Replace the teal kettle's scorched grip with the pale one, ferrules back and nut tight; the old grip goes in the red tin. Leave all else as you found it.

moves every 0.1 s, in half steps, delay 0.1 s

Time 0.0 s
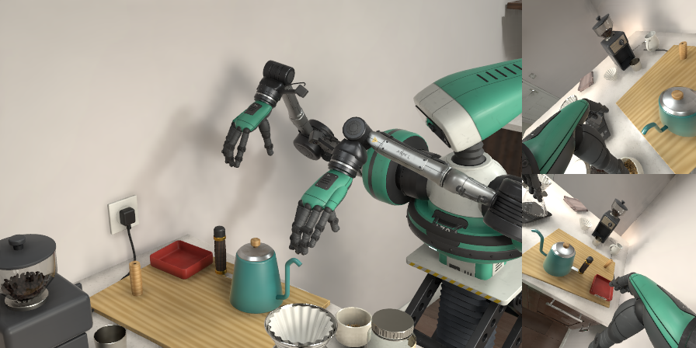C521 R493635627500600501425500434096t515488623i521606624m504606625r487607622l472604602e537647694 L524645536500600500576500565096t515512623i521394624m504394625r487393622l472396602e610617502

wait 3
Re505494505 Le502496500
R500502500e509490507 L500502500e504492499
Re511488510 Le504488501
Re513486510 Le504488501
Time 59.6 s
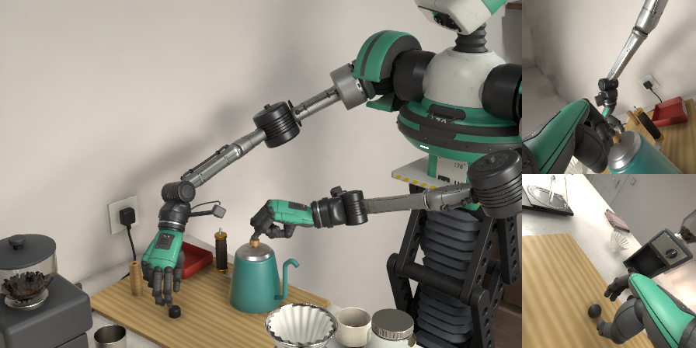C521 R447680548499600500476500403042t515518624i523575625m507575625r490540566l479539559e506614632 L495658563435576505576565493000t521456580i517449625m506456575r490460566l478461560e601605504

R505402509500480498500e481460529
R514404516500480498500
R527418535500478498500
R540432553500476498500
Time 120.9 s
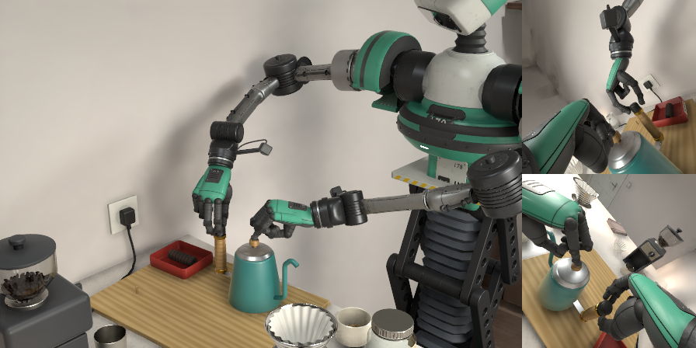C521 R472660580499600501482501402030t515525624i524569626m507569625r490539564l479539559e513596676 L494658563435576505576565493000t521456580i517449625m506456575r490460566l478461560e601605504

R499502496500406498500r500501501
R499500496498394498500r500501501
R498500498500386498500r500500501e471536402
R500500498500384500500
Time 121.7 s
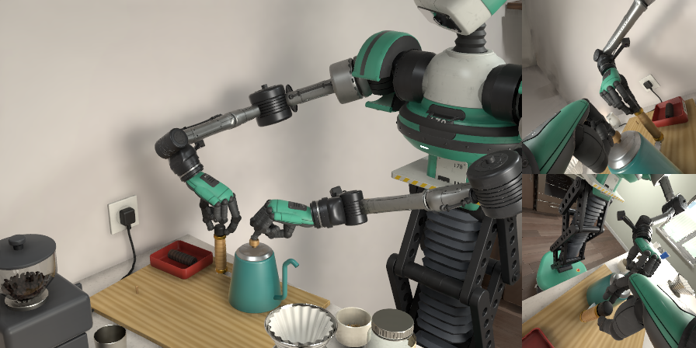C521 R473660580500600498598500483030t515525624i524569626m507569625r490540566l478539560e503607639 L494658563435576505576565493000t521456580i517449625m506456575r490460566l478461560e601605504

R500500500504460501500
hold
hold
hold
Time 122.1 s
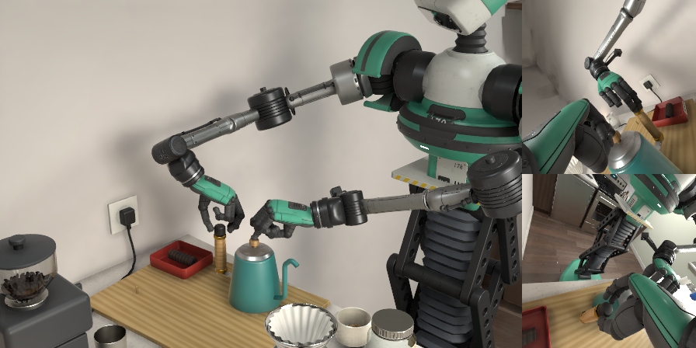C521 R473660580500600500600500507030t515525624i524569626m507569625r490540566l478539560e503606635 L494658563435576505576565493000t521456580i517449625m506456575r490460566l478461560e601605504

Rt500505500i500494500m500495500
R498502498
hold
R498502498502504500500t500504499i499498499m500499499
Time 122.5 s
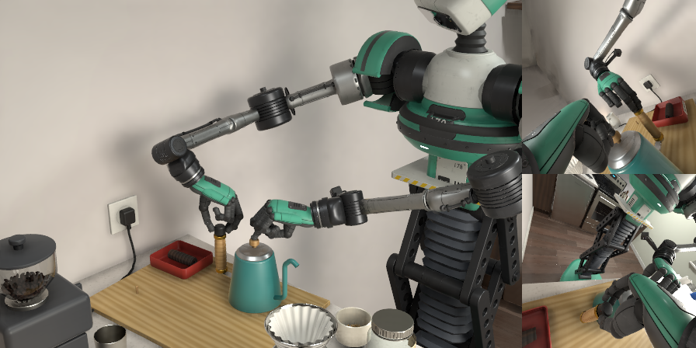C521 R473660580500600500600500507022t515527625i524564626m507564625r490540566l478539560e503606635 L494658563435576505576565493000t521456580i517449625m506456575r490460566l478461560e601605504

R498502500500524500500t501514496i499494498m499496498r500501498l500500498e497496518
R498500500500550500500t502522492i498490496m499492496r500500497l501500497
R496500499500580500500t503526490i498487496m499490496
R496500499498604500500t504528488i498486494m500489495r500500497l501501497
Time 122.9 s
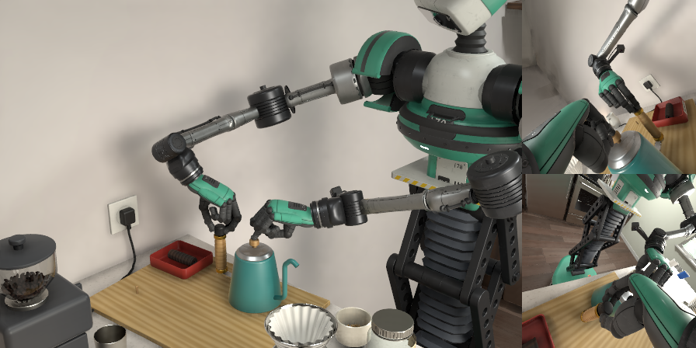C521 R473661580499600501596501472017t514531623i524563625m506562623r490540563l479539557e504607642 L494658563435576505576565493000t521456580i517449625m506456575r490460566l478461560e601605504

R496500501498614500500t504527489i498485495r500500497
R496500501498616500500t504527489i497484494m500488495l500500498e525478615
R496500499498618500500t504525491i497485495m499488496r500500497l500500498
R496500499498614500500t504523492m499489496l500500498
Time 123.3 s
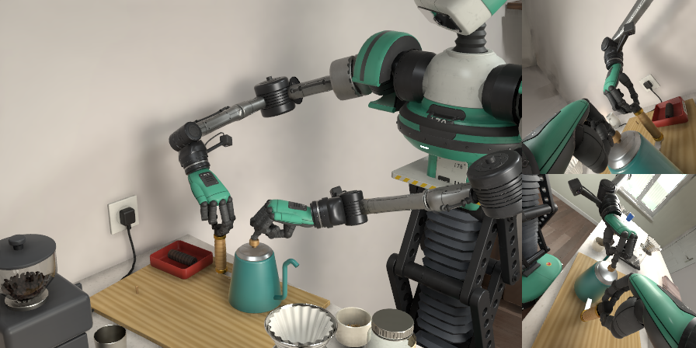C521 R473661580500600502541501409016t514532623i524563625m506562624r490540560l479540554e509603666 L494658563435576505576565493000t521456580i517449625m506456575r490460566l478461560e601605504

R498498502498600502500t504520493i498487496m499491497r500501497l500501498
R498500502498588502500t503517494i498490497m500493497l500501498
R498500500498582500500t502513496i498491498m500495498
R500500500500578500500t502511497i499492498m500496498r499501498l500501499
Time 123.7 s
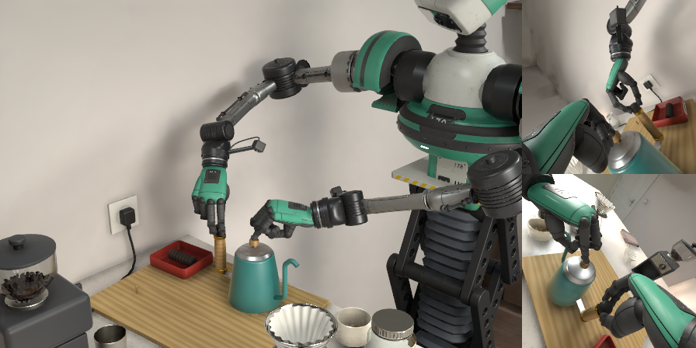C521 R473661580500600501473501404017t515531623i524564625m506562624r491541557l478541552e513595677 L494658563435576505576565493000t521456580i517449625m506456575r490460566l478461560e601605504

R502500500500576500500t501510498i499491498m500496499l500501499
R502502500500580500500r499501499
R502502498500590500500t502511497r500502499
R500502498502600500500t503509498i498494498
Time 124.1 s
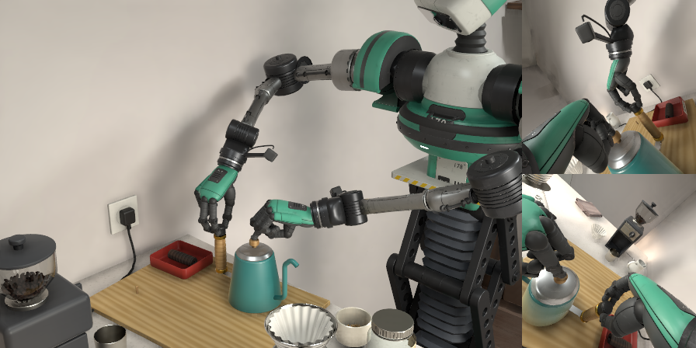C521 R473660580500600500423500437018t514531624i524563626m506563625r490542556l478542551e513596677 L494658563435576505576565493000t521456580i517449625m506456575r490460566l478461560e601605504

R498502498502608500500t503506498i499495498m500497499
R498502500502612500500t502504499i499496499m500498499
R498502500502596500500t500502500i500498500m500499500
R498502500504568501500t499501500i500501500m500501500r500499500
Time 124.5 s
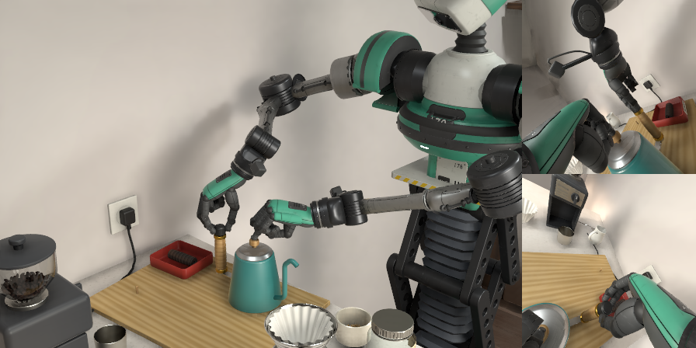C521 R473660580500600499400500509019t515529624i524563626m506563624r490543556l478542551e510609664 L494658563435576505576565493000t521456580i517449625m506456575r490460566l478461560e601605504

R500502500504518501500t499500500i500502500m500502500
R500502500502468498500t500500499i500503500m500503500
R500502500500426498500t501499499i500503500m500503500
R500500500500398498500t500497500i500504500m500504500
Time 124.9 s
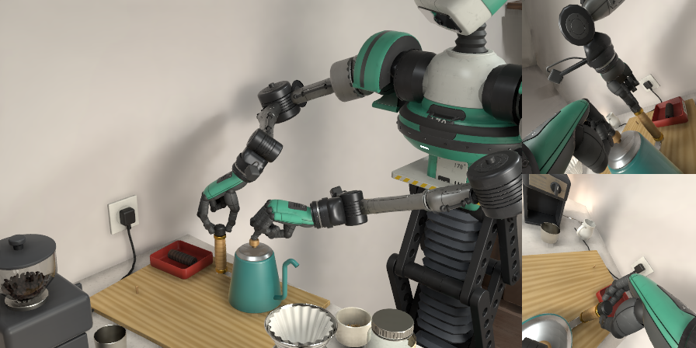C521 R473661580500600501400500493023t514528624i524566626m506566625r490542556l478542551e511607667 L494658563435576505576565493000t521456580i517449625m506456575r490460566l478461560e601605504

R500500502500392498500t500497500m500502500
R500498500498396498500r500500503l500499501
R498498500498404498500t501499501m500501501r500499504l501498505
R494498499498414500500r500498507l500498504
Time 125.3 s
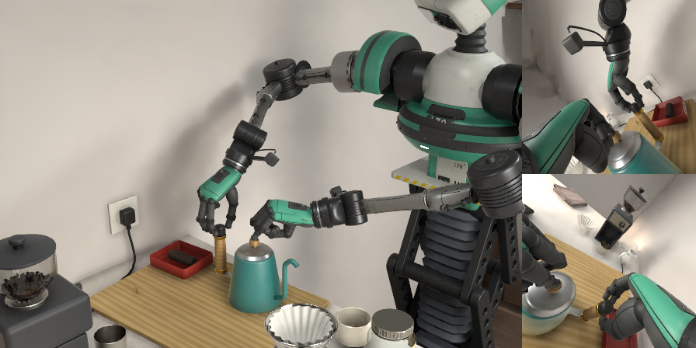C521 R473661580500600502433502425029t514525624i524569626m506568625r490542558l478541552e514596678 L494658563435576505576565493000t521456580i517449625m506456575r490460566l478461560e601605504

R494498497496420499500t501500500l501498506
R494500497496422499500r500500504
R494500497498422500500r500500502l501500504
R494500497498420498500r500500502l500500502
